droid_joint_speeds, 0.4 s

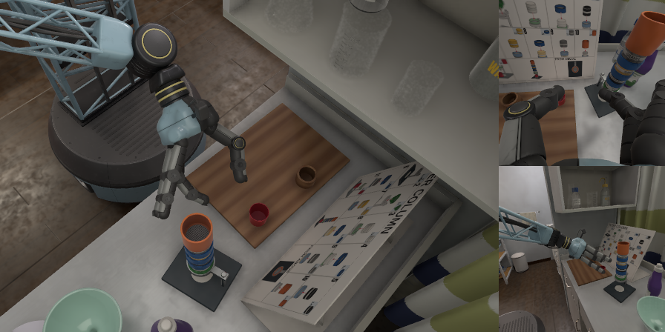R joints 78 76 70 134 20 -59 8, 714 -209 174, 83 -20 -52, -20 -98 5, 63, tips 0 -44 176, 30 125 157, 0 42 178, -30 123 159. Torso joints 499. Camera 968 -471 909, -28 39 -87, 74 67 6

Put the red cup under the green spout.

[-0.33, 0.32, -0.21, -0.18, -0.32, -0.22, 0.04, 0.58, 0.000, 0.000, 0.000, 0.000, 0.000, 0.000, 0.000, 0.000, 0.000, 0.000, 0.000, 0.000, -0.002]
